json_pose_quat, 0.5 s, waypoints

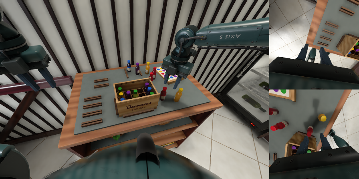R 485 -133 143, 0 0 -100, -62 -79 0, 40. L 336 335 233, 0 0 -100, 42 -91 0, 40. Base. Head 5 45. Camera 110 7 467, 70 6 -71, 9 -100 0
{"right": {"position": [0.485, -0.133, 0.143], "rotation": [0.002, -0.946, 0.325, 0.000], "gripper": 0.040}, "left": {"position": [0.336, 0.335, 0.233], "rotation": [0.001, 0.976, 0.216, -0.001], "gripper": 0.040}, "base": [0.000, 0.000, 0.000], "head": [0.087, 0.786]}

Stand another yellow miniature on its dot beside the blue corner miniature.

{"right": {"position": [0.496, -0.198, 0.139], "rotation": [0.001, -0.976, 0.219, 0.000]}, "head": [0.085, 0.786]}
